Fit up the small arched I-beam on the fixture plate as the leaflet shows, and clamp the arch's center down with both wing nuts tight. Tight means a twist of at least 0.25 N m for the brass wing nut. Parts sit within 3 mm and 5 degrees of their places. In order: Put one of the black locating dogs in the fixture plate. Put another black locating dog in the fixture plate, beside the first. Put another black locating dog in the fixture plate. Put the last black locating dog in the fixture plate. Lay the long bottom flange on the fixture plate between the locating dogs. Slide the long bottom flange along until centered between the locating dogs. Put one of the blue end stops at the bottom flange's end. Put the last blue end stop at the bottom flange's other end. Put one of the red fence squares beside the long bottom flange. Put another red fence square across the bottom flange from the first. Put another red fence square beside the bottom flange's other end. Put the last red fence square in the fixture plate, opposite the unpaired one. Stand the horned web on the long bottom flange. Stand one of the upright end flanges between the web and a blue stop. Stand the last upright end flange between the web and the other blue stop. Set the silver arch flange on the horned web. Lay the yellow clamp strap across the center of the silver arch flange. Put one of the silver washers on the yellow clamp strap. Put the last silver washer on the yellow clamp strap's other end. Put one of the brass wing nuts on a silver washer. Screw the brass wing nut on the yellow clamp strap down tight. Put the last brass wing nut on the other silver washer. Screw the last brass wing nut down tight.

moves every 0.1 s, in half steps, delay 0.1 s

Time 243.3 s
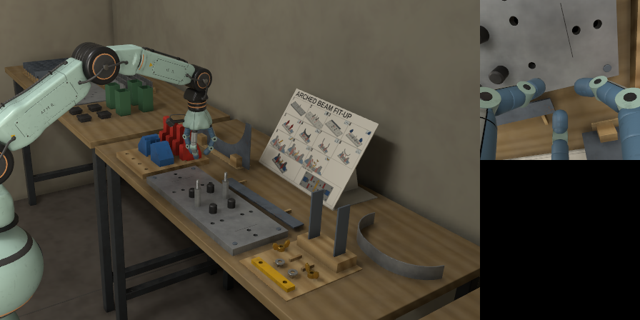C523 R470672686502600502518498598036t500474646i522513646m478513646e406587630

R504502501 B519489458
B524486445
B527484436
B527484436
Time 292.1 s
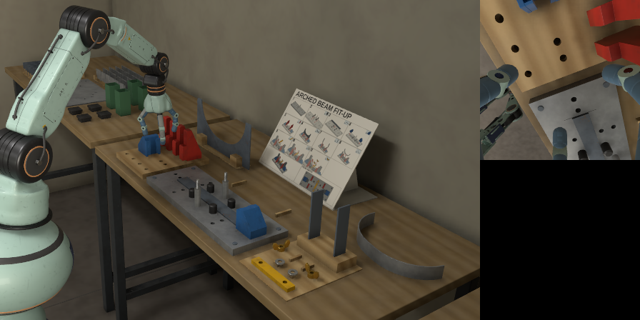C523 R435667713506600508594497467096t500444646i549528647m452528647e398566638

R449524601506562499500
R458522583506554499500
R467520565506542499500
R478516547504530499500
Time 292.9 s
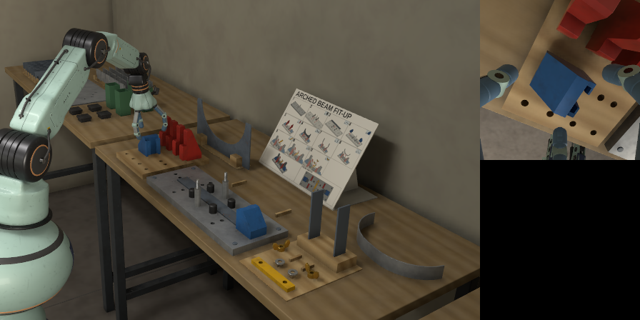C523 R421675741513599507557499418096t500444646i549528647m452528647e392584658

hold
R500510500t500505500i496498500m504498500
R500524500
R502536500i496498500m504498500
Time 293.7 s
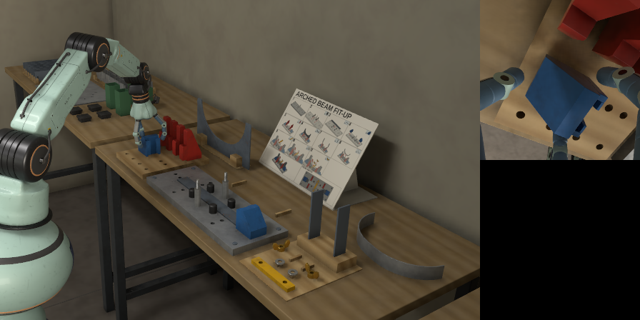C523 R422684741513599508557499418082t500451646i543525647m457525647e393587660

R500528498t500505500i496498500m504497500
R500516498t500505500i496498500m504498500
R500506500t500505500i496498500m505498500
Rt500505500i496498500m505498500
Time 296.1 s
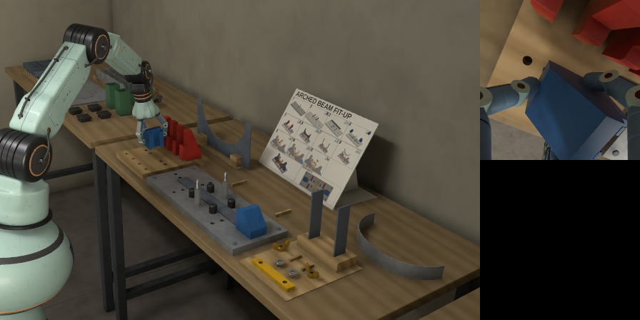C523 R425680734514599509557499418053t500469644i532516646m467516646e395578652

R566494403493500497500
R568502406t500525489i457482475m544483475
R567508409495502497500
R563514411
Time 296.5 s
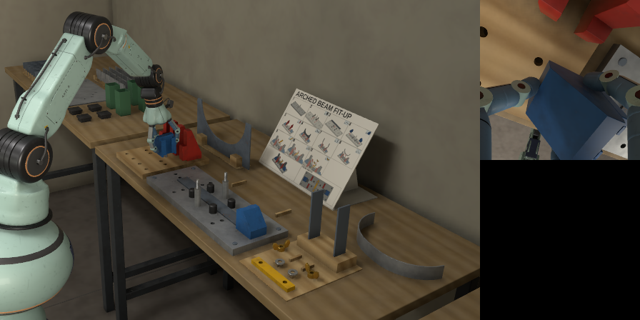C523 R440678711515599506557496418053t500469644i532517646m467517646e400569641

R553518421496500499500
R538518440
R522518464t500524490i456482475m545483474
R509514482498500498500
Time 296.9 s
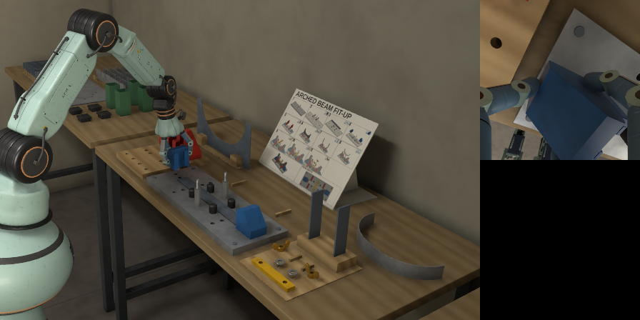C523 R452682694516599504557494418053t500469644i532517646m467517646e405566634

R503506493
Rt500523491i456483475
hold
hold
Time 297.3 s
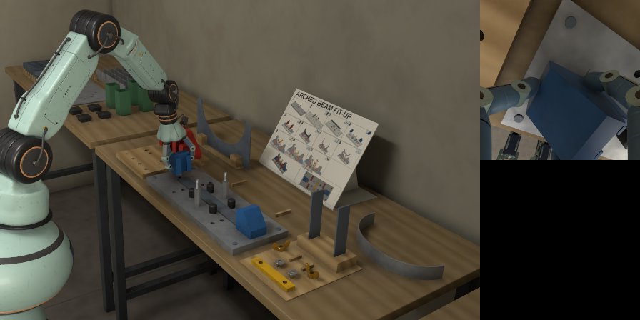C523 R453684691516599503557493418053t500469644i532517646m467517646e406567634

R498502500494502503500
R498510502491504506500
R500516502492504503500
R500520500496502503500t500522491i456484475m545484474
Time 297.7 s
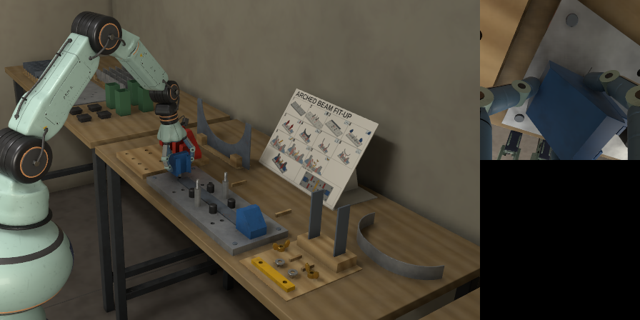C523 R453685692514599500556492418053t500469645i532517646m467517646e407569636

R498520500
R498518498
Rt500521491i456485476m546484473
R500500498t500520492m545485474
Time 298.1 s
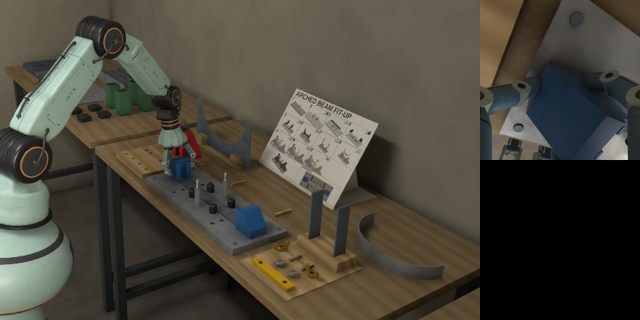C523 R453690692513599498555491417053t500470645i533517646m468518646e408572638

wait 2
Rt500510497i476490492m524489491
R500496498t500500499i499500500m501500500
R500486498t500498500i501501500m498501500
R500472500t500497500i503502500m497502500
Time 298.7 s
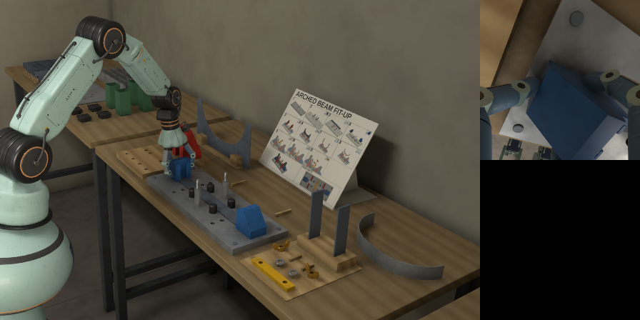C523 R453690692513599498555491417055t500468645i534517646m467518646e408572638

R500448500t500489501i506505500m493505500
R498432500t500488501i506506500m492506500
R493422507t500491501i503504500m496503500
R486422515t500496501
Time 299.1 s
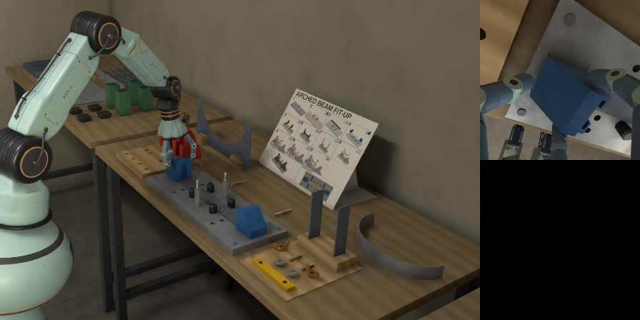C523 R453680691513599498555491417071t500459646i539521647m461522646e406567634

R470420534t500498501m501500500
R454420551
R450434558
R451450556
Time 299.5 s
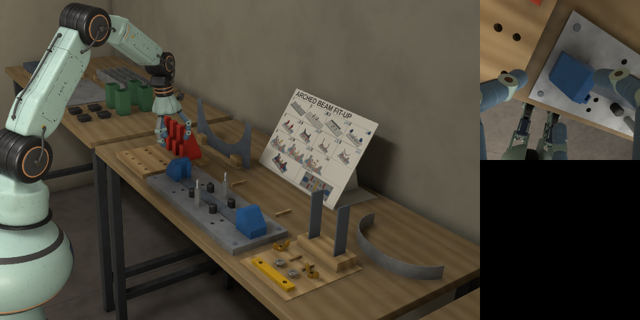C523 R446662698513599498555491417077t500454647i540523647m459523646e399562632

R463464541
R476476525
R488488512
hold
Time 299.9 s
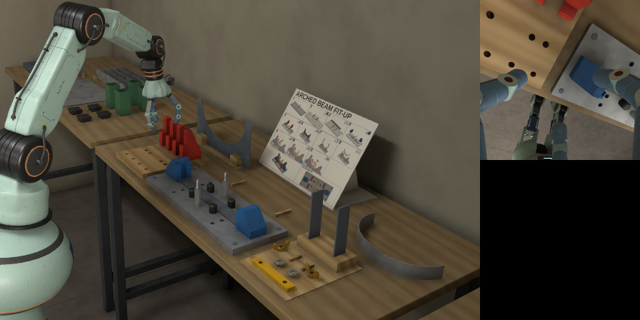C523 R438653707513599498555491417077t500454647i540523647m460523646e396562634

hold
hold
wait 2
R502502500
hold
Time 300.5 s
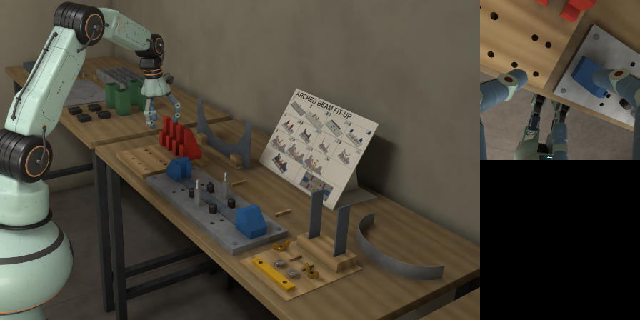C523 R438653708513599498555491417077t500454647i540523647m460523646e396562635

hold
hold
B504499500
B515496500
B531492500
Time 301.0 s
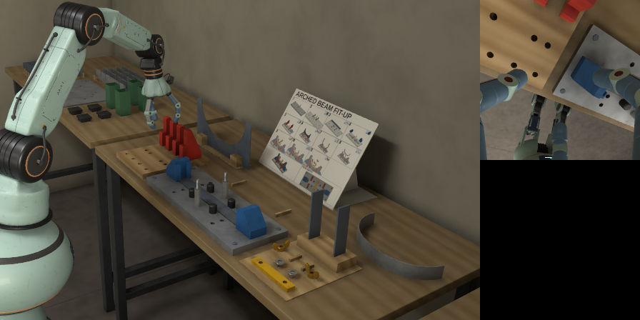C523 R438653708513599498555491417077t500454647i540523647m460523646e396562635

B544489500
B551488500
B549488500
B542489500
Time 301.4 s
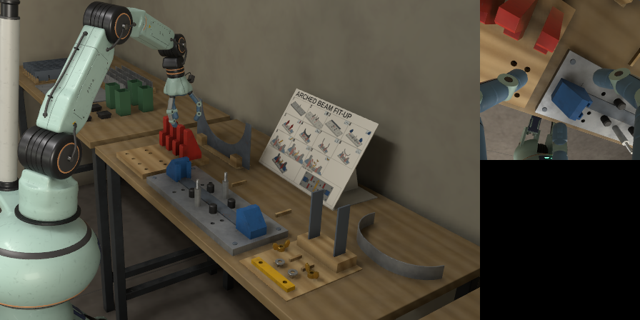C523 R458653716513599498555491417077t500454647i540523647m460523646e412562641

B528493500
B512497500
R491496497
hold
